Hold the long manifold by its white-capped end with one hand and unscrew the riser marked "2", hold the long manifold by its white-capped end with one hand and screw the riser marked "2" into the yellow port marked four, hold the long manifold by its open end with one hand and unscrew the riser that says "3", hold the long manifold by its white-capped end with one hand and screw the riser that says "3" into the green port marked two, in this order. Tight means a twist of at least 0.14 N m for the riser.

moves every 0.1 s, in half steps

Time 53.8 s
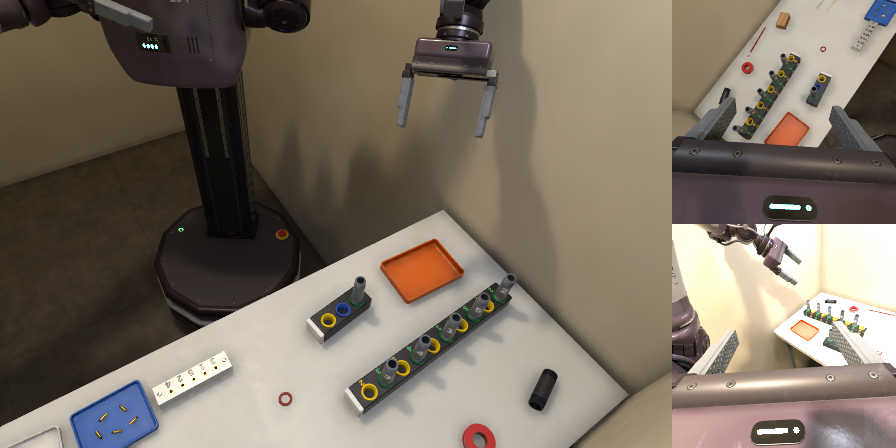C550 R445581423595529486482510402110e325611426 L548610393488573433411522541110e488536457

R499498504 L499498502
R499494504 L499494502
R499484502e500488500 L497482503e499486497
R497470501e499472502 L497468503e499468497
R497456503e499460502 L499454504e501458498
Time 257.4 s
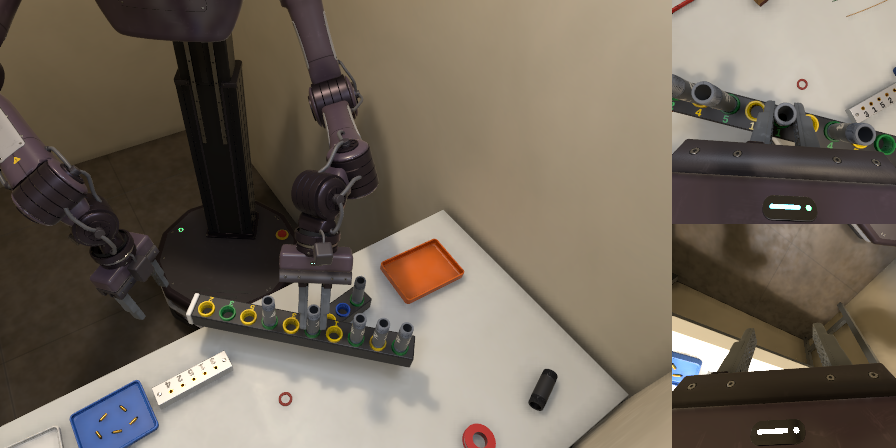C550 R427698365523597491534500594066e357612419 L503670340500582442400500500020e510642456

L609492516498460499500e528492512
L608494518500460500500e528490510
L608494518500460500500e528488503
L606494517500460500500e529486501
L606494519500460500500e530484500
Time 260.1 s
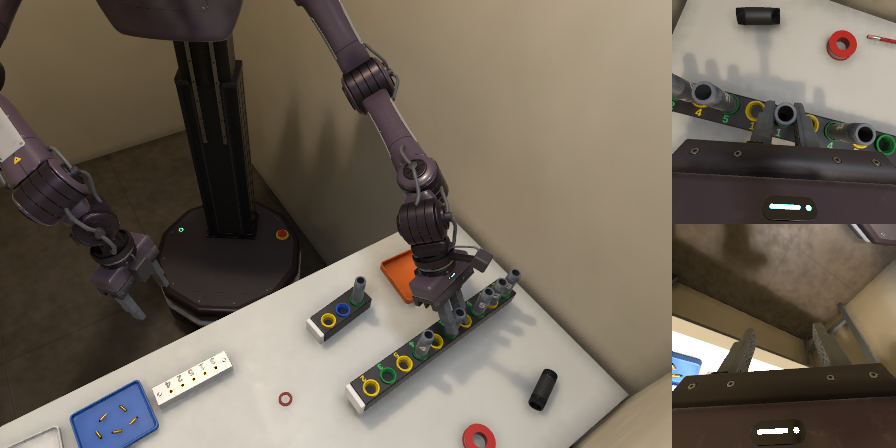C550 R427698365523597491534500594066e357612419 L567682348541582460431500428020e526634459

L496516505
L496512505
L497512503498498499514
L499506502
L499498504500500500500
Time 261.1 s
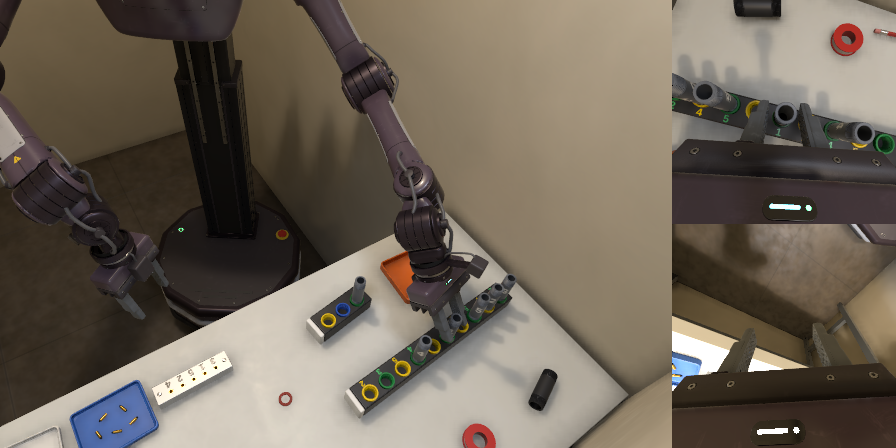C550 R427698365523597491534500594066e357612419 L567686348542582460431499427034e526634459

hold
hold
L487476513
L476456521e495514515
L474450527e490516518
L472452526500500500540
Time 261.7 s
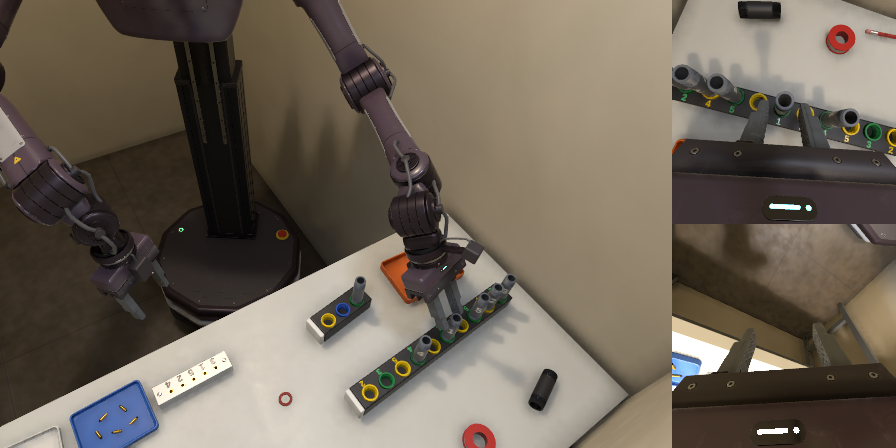C550 R427698365523597491534500594066e357612419 L564679352541582460431499427034e525637462

L469450528497498503540
L467450535493494508540
L459456552488488517540
L455462565484484522540
L456472567484484522530
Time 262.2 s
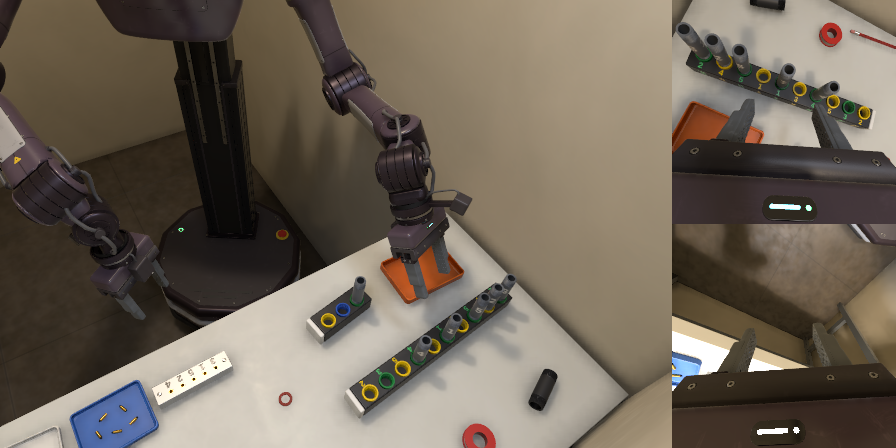C550 R427698365523597491534500594066e357612419 L555668361537582456436488424067e514645471

L462478563485484520500
L467484552488486517500
L475488542491490514500
L485492525
hold
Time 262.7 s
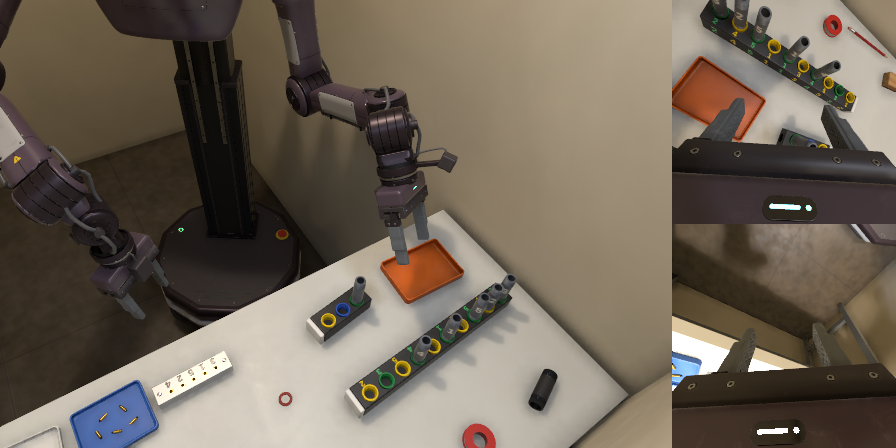C550 R427698365523597491534500594066e358612419 L547663376529582450449469420090e496652476

hold
hold
hold
hold
hold
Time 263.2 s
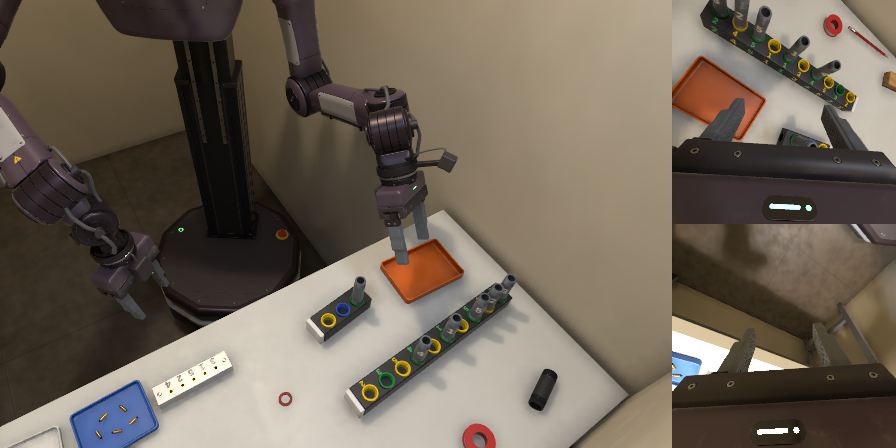C550 R427698365523597491534501594066e357612419 L547663375529582451449470420090e496652476

hold
hold
hold
hold
hold
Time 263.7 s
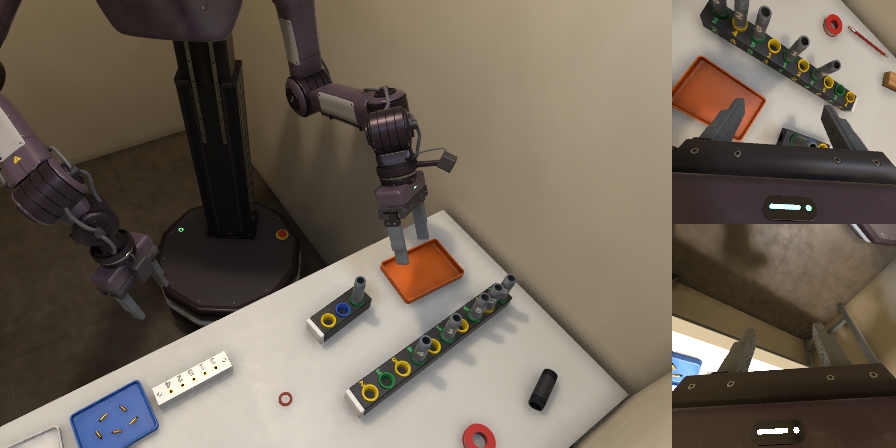C550 R427698365523597491534500594066e357612419 L547663375529582451449470420090e496652476

done
